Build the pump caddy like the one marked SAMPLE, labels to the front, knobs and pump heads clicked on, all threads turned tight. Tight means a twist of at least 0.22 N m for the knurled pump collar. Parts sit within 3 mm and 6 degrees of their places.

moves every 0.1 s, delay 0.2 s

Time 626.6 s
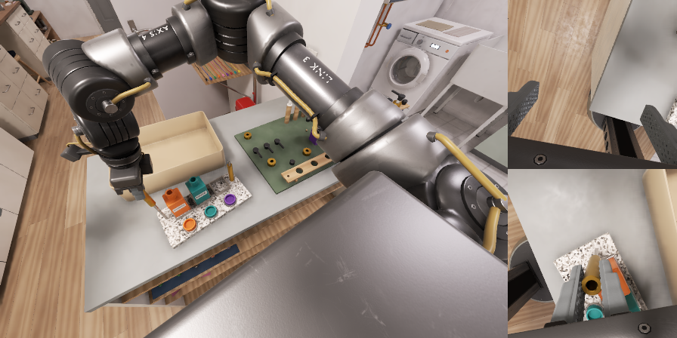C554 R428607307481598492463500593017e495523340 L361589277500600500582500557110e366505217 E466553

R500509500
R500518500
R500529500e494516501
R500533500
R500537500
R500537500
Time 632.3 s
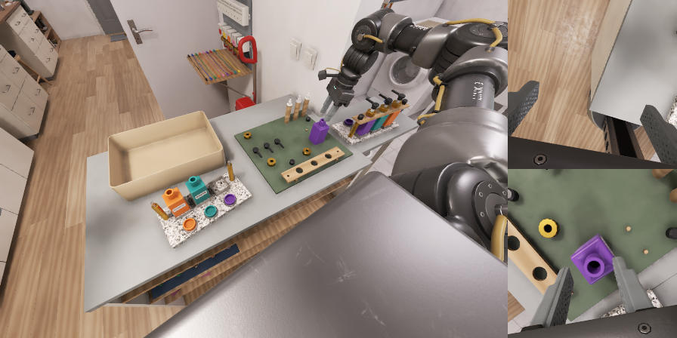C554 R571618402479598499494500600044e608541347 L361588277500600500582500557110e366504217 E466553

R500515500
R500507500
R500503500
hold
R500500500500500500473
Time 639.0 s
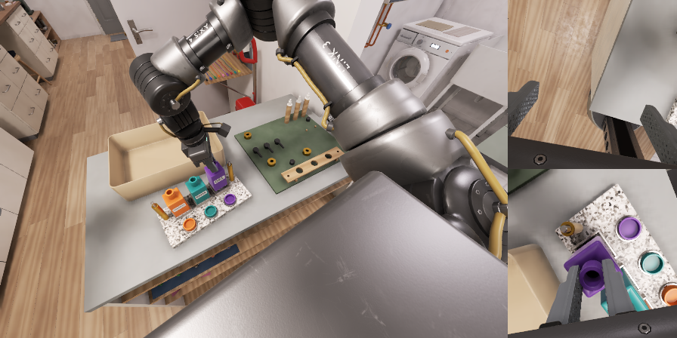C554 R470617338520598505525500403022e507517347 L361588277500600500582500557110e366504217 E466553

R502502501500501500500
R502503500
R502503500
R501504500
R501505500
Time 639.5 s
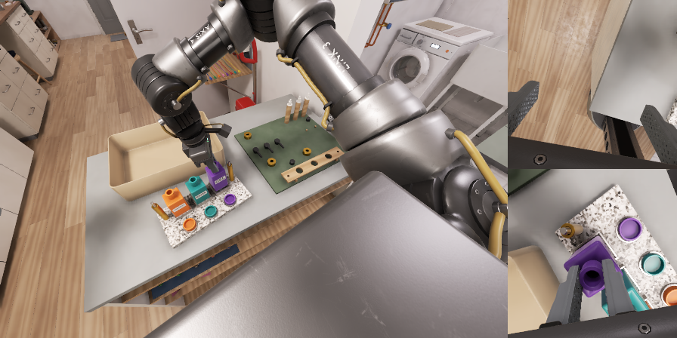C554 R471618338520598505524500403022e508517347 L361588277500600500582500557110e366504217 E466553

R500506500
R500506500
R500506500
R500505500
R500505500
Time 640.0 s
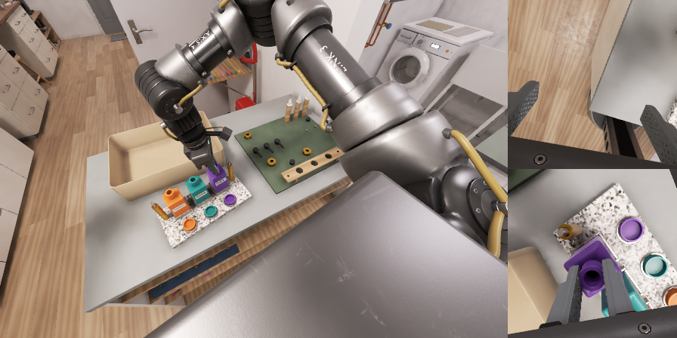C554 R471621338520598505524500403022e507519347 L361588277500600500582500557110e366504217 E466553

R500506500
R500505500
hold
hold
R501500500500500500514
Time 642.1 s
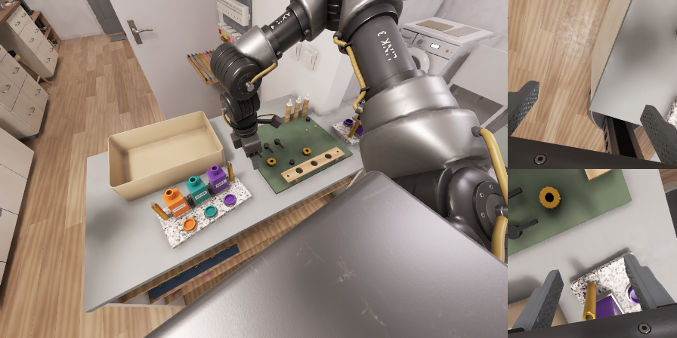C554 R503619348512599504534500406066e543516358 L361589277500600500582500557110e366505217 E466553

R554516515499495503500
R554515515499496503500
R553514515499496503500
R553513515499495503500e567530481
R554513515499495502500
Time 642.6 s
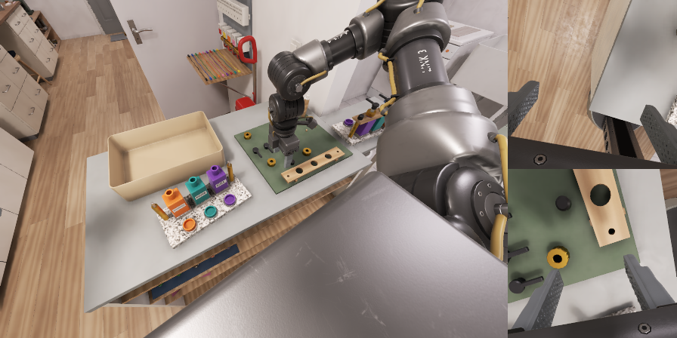C554 R528627355506600503541500409066e576528360 L361588277500600500582500557110e366505216 E466553

R554514515499496502500
R550513514499496503500
R543512512499496503500
R529512508
R515513504
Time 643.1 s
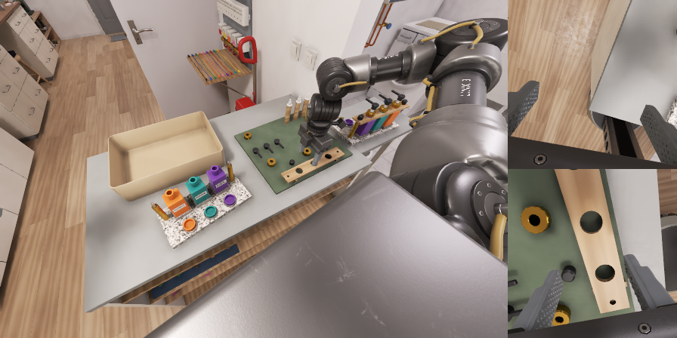C554 R554634363501600500547500412066e607542348 L361589277500600500582500557110e365505216 E466553

R504510502
hold
hold
hold
hold
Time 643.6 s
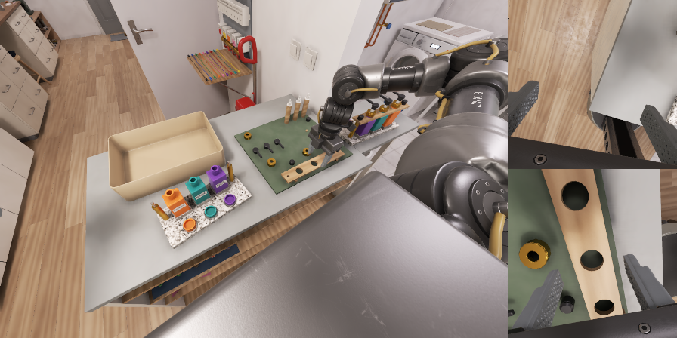C554 R562639365500600500549500413066e614546344 L361589277500600500582500557110e366505217 E466553

R500510500500499500500e500508501
R499520500e498512503
R500523500e496512504
R500519500e497508503
R500511500e497505502
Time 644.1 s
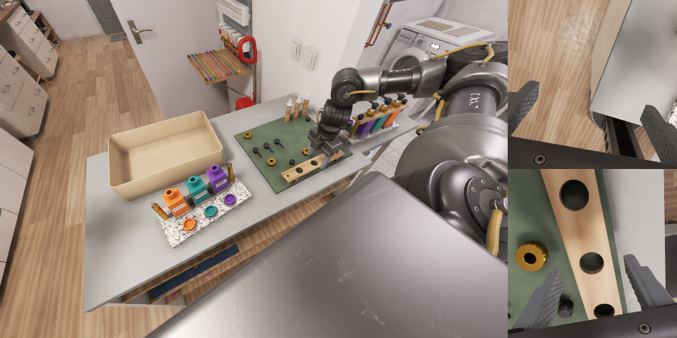C554 R562642365500600500550500413066e613548344 L361588277500600500582500557110e366504217 E466553

Re501503500
hold
R500500499500500500460
R500500500500500500460
R500500500500500500460
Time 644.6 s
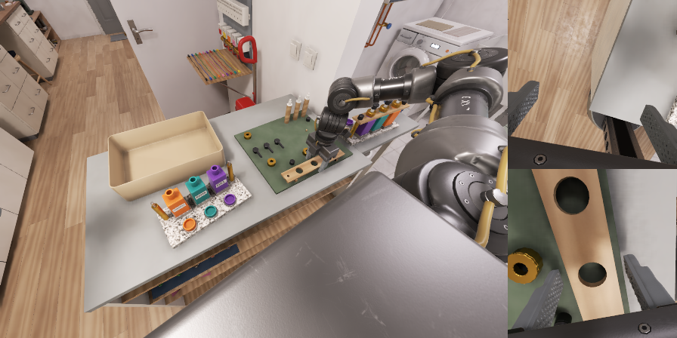C554 R562647365500600500550500413066e612551345 L361588277500600500582500557110e366505217 E466553

R500500500500500500460
R500500499500500500460
R500500499500500500490
R499498500500500500490
R499491500500500500490
R495484499
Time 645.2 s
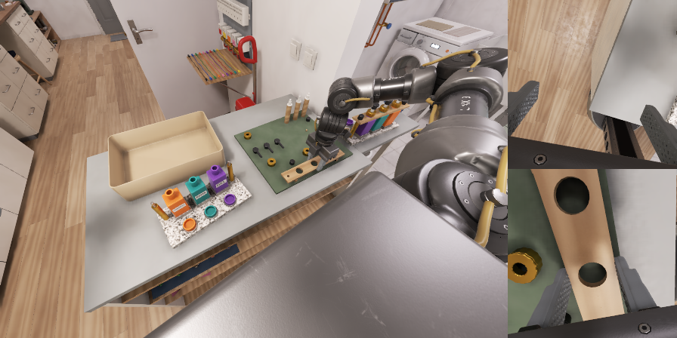C554 R562647365500600500550500413047e612551345 L361588277500600500582500557110e366505217 E466553

R482480493500499500500
R467479488
R455478484500498500500
R450478483
R449478482499498500500e456481524
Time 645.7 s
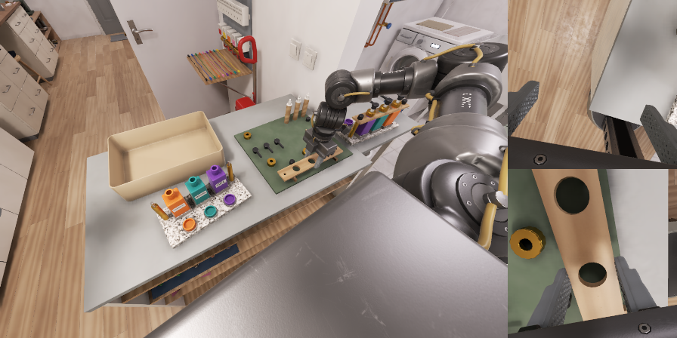C554 R555640363500600500551500414047e609548347 L361588277500600500582500557110e365505217 E466553

R450477482499498500500e452478522
R451476482e449477519
R450475482500498500500e450476517
R450475482e445468512
R450475482500498500500e445468508
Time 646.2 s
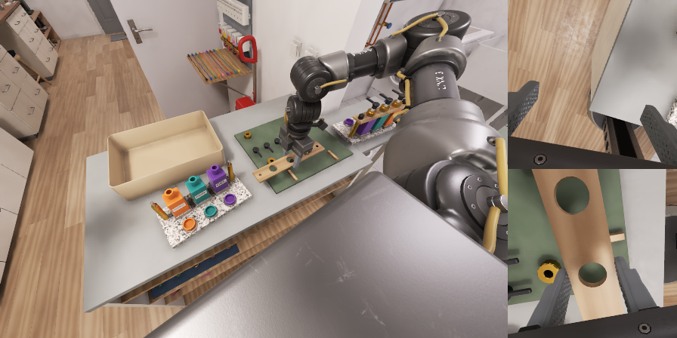C554 R532629354500600500553500415047e588538358 L361588277500600500582500557110e366504217 E466553

R449477482500498500500e446472505
R448479482e446479502
R448483482499498501500e445481498
R447485481e445485496
R446488481500498501500
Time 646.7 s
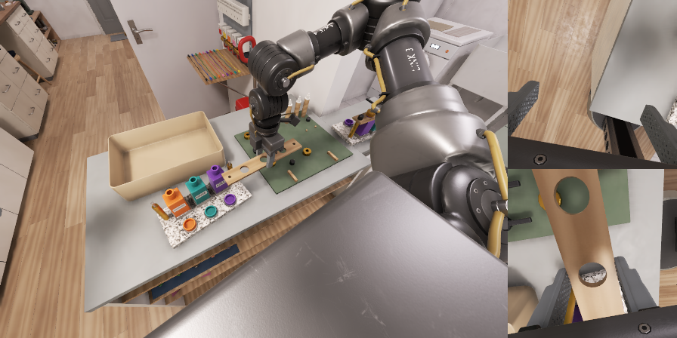C554 R507618346500600500555500417047e561526362 L361589277500600500582500557110e366505217 E466553

R446490481500498500500
R446493480500498500500
R445495480500498500500
R446498481500498501500e447498483
R447500481500498501500e449499481
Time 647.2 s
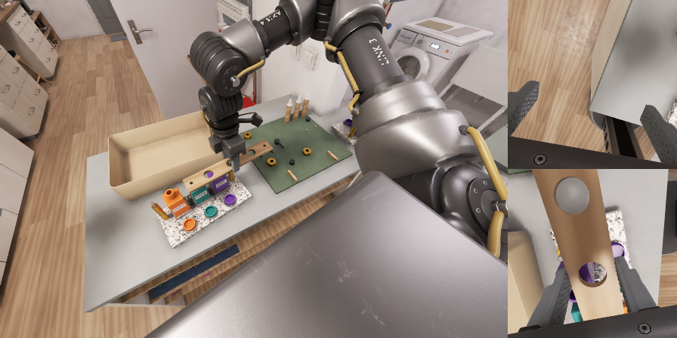C554 R481613336500600500558500419047e533520358 L361588277500600500582500557110e366505217 E466553

R454501484500498501500
R462504486
R477509492
R490514497
R499511500
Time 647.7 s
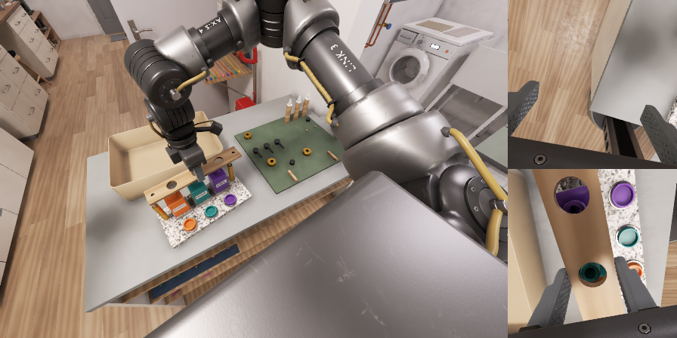C554 R458613328500600500560500420047e511521350 L361589277500600500582500557110e366505217 E466553

hold
hold
hold
hold
R500501500501500499500
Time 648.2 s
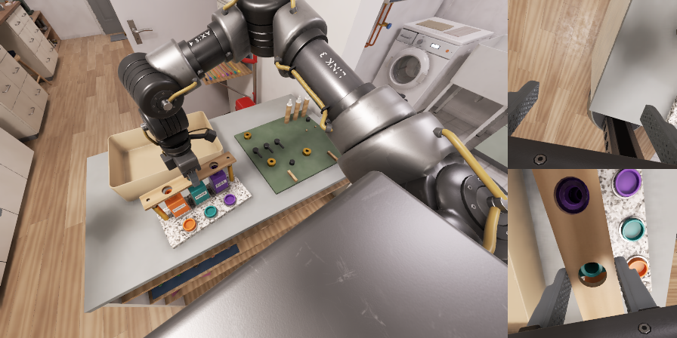C554 R455617327500600500561500420047e507524349 L361589277500600500582500557110e366505216 E466553

R501502501
R501503501501500499500
R501503501
R500504500
R500505500
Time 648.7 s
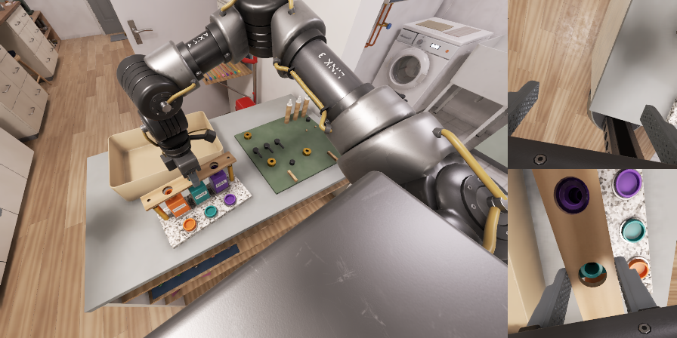C554 R455618327501600501561500420047e506524349 L361589277500600500582500557110e366505217 E466553

R500506500
R500506500
R500506500
R500505499
R500505499
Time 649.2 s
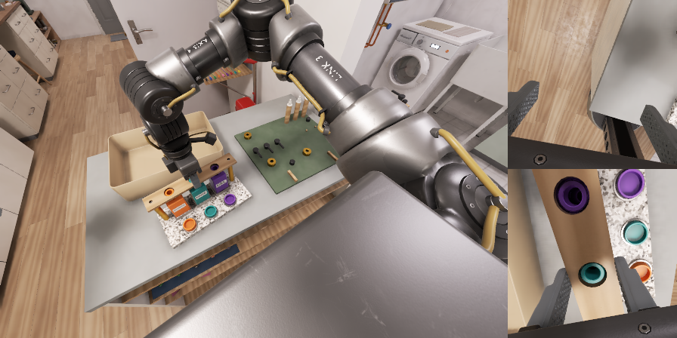C554 R455620327501600501561500420047e506526349 L361589277500600500582500557110e366505217 E466553

R500505500
R501506500
R501506500
R501506500
R500506500
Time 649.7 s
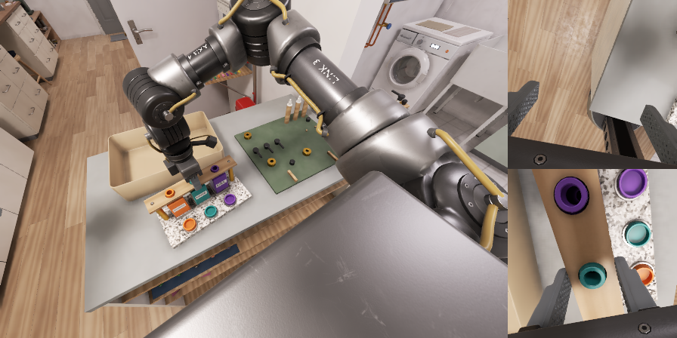C554 R455623327501600501561500420047e505528350 L361589277500600500582500557110e366505217 E466553

R500504500
hold
hold
R501502500500500499511
hold
hold
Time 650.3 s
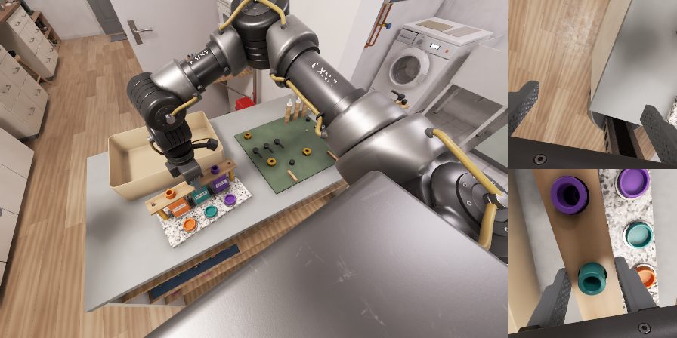C554 R455625327500600501561500420047e505530350 L361589277500600500582500557110e366505217 E466553

hold
R500494500
R501484500
R509476504500499500500e513479501
R523472511500497500500
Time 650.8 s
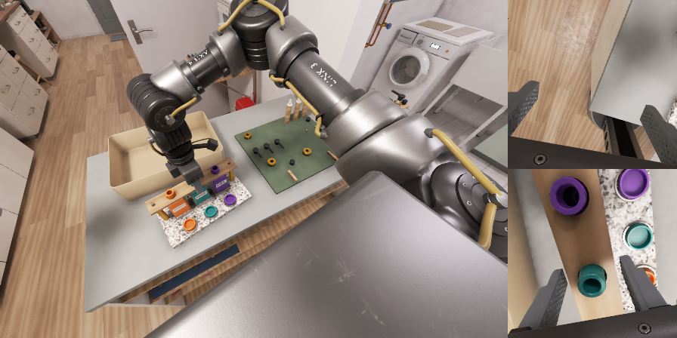C554 R455625327501600501561500420058e505530350 L361589277500600500582500557110e366505217 E466553

R538476518500495500500
R548484523500494500500
R552494525500494500479
R553501526500494500500e554498516
R552507525500494500500e554503514
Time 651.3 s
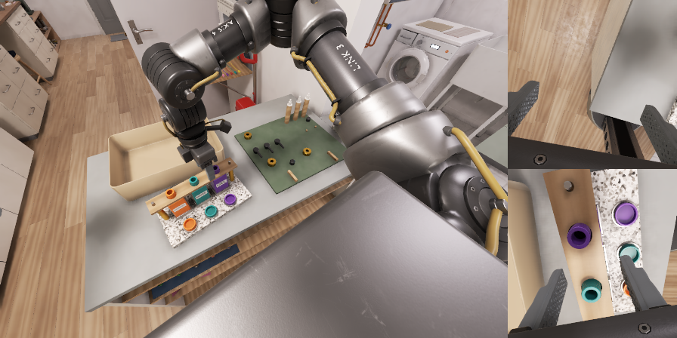C554 R467614333501600501565500424058e519521354 L361589277500600500582500557110e366505217 E466553

R551512524500493500500e553507512
R551515524500493500500
R551517524500494500500
R551518524500494499500
R551519524500494499500
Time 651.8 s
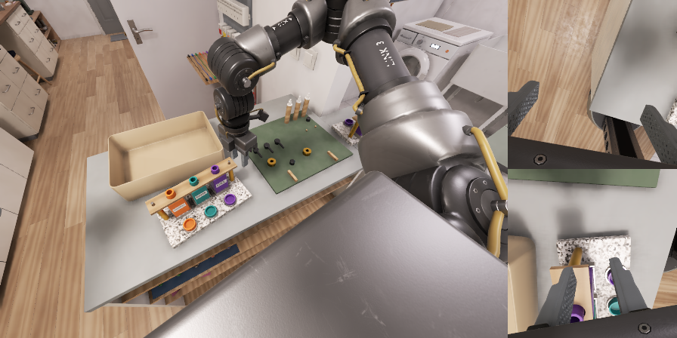C554 R492618345500600501573501432037e546523361 L361588277500600500582500557110e366505217 E466553

R549519523500494500500e551515498
R549519523500494500500
R549519524500494500500
R550519524500494500500
R548519523500494500500
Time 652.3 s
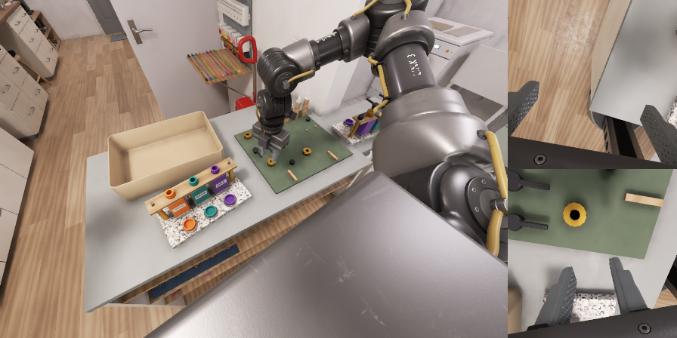C554 R516627357500600501580500439037e571531362 L361588277500600500582500557110e366504217 E466553

R545517521501494500500e539513487
R534516516501496499500e526512491
R520516509500497499500e517515495
R508513504e508514499
hold
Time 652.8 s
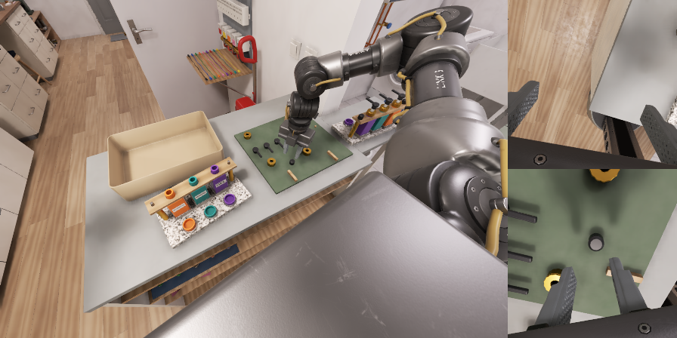C554 R538635367500600501585500447037e591539357 L361588277500600500582500557110e366504216 E466553

R500502501501500500500
hold
hold
R500506499
R499513499499500501500
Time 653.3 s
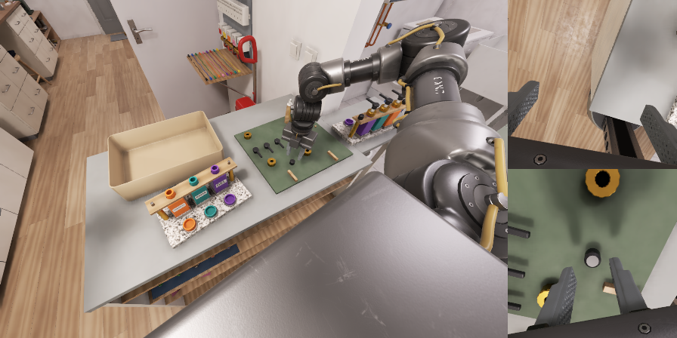C554 R541639369500600501586500448037e593543356 L361588277500600500582500557110e366504217 E466553

R500519499
R500521500e498516502
R500519500e498515502
R500514500e499511501
R500507500
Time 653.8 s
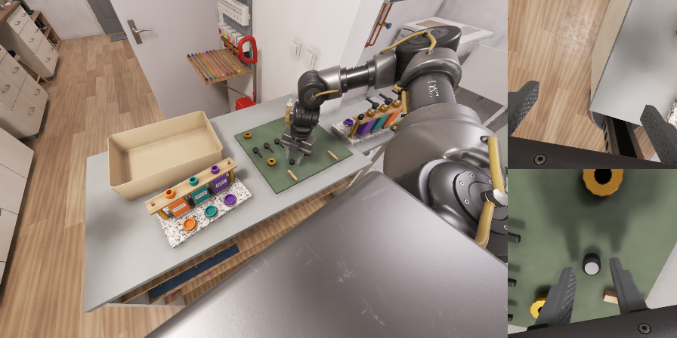C554 R540645368500600500586500448037e593547357 L361588277500600500582500557110e366505217 E466553

hold
hold
R500500500500500500463
hold
hold
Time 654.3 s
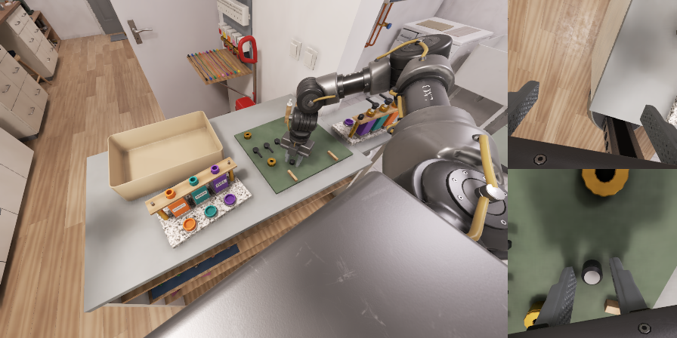C554 R540649368500600500586500448037e592549357 L361588277500600500582500557110e366504217 E466553

hold
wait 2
R500499499
R499492499
R496483498
R483477494500499500500
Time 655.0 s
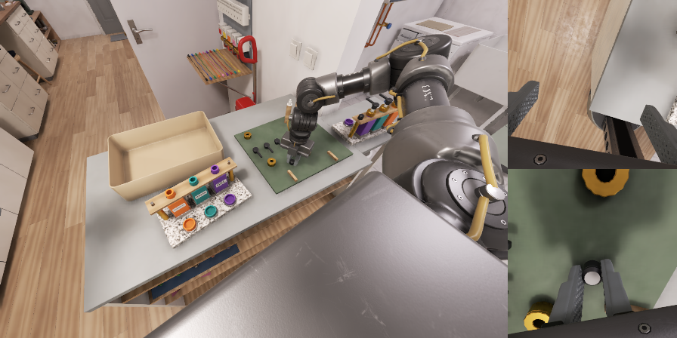C554 R540649368500600500586500448020e592549357 L361588277500600500582500557110e366504217 E466553

R469476488500498500500
R458474485500497500500
R453474483500497499500
R452473483500497499500e454479512
R452473482500497500500
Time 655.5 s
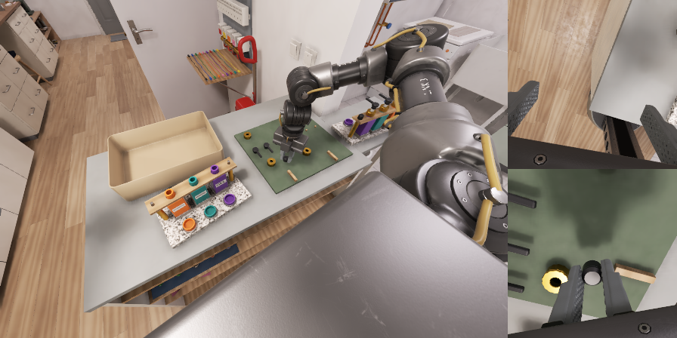C554 R530639365499600500587501450020e585545360 L361588277500600500582500557110e366504217 E466553

R453473482499497501500
R452474482499496501500e452472502
R452474482500496500500e449468499
R452474482500497500500e450472496
R452474482500497500500
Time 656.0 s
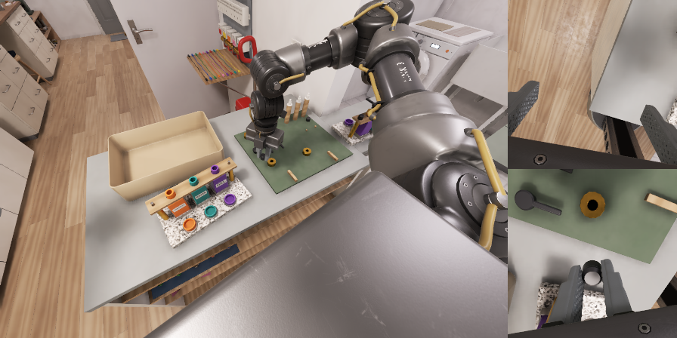C554 R507626356499600500589500455020e563534364 L361588277500600500582500557110e366504217 E466553

R454476483500497500500
R462482486500497500500
R471489489
R483500494
R492510497500499500500
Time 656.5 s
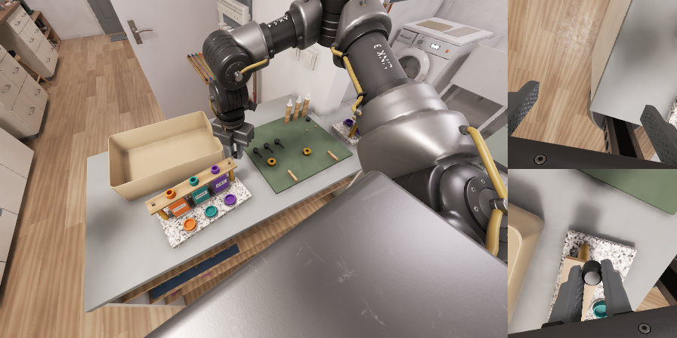C554 R485615348500600500592500460020e541524361 L361589277500600500582500557110e366505217 E466553

R499511500
hold
hold
hold
hold
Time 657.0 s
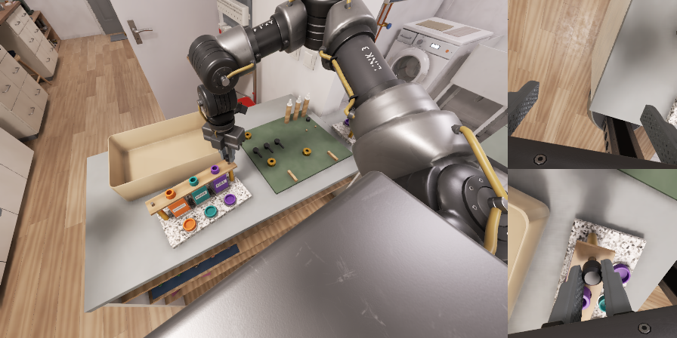C554 R480617346500600500592500461020e535525360 L361589277500600500582500557110e366505216 E466553

R500501500
R501503500
R501504500
R500505500
R500505500
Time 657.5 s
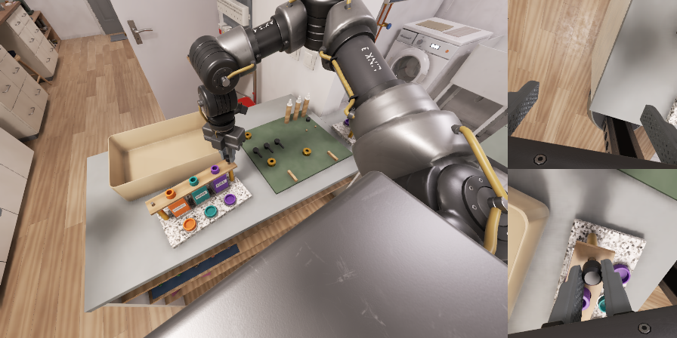C554 R480617346500600500592500461020e535526360 L361589277500600500582500557110e366505217 E466553

R500506500
R500507500
R500508500
R500508499
R500508499
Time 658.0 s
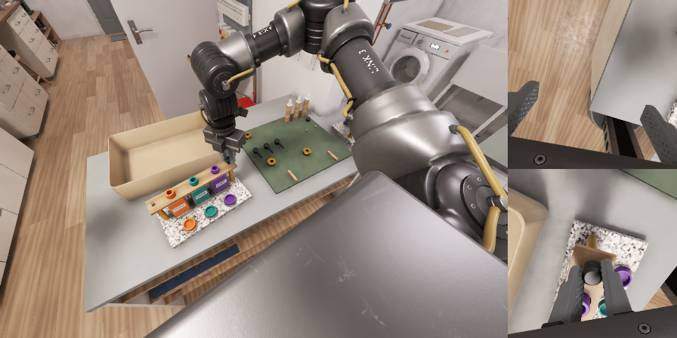C554 R481620346500600500592500461020e535528361 L361589277500600500582500557110e366505217 E466553

R500509499
R501512500
R501514500499500500500e499506501
R501515499
hold
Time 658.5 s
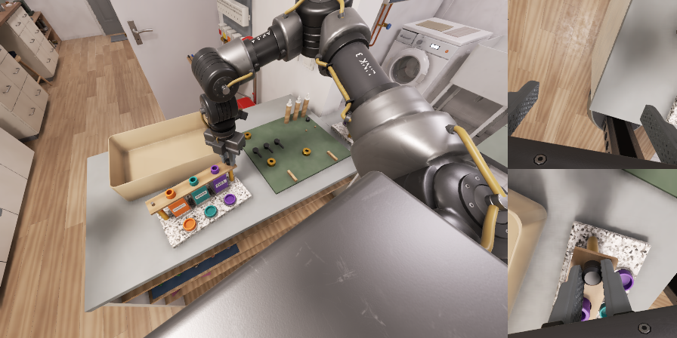C553 R480622347500600501592501461020e534529362 L361589277500600500582500557110e365505217 E466553

hold
R501509499
R501504499
R501501499
R501498499
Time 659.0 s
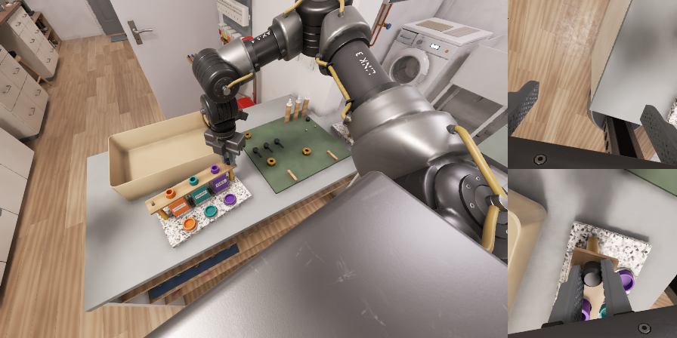C553 R480622347500600501592501461020e534529362 L361588277500600500582500557110e366505217 E466553

R501497499
hold
hold
R500499499500500500500
hold
hold
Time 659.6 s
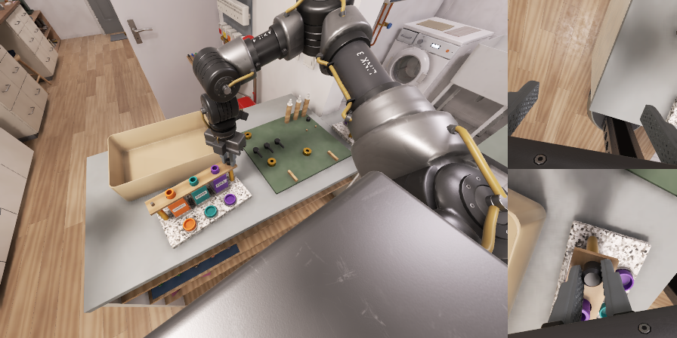C554 R481622346500600500592500461020e535528361 L361588277500600500582500557110e366504216 E466553

hold
R500500500
hold
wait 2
R500500500500500500511
hold
